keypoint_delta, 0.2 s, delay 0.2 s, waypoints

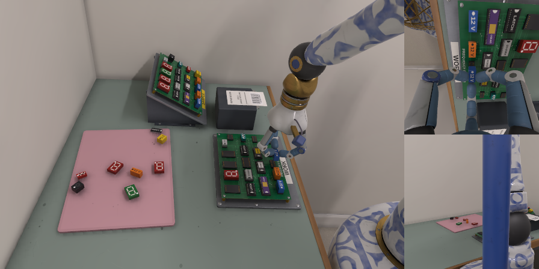R 213 538 603, -6 100 0, -88 -5 47, 16, tips 0 -14 134, 13 9 132, -16 9 133. Base. Camera 594, 4 63 78, 100 -6 0

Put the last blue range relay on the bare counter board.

R499506500487500508513502494t500503498i498496498m500500500 B500500500
